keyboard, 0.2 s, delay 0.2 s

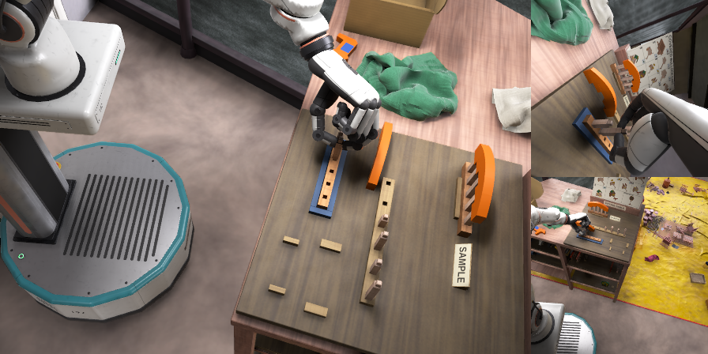R 187 751 545, -13 80 -59, 95 -8 -32, 0, tips 24 51 154, 26 79 156, 9 64 89, -14 60 80, -31 59 73. Base. Camera 838, 4 84 53, 100 -5 0

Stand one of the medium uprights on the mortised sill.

> x1
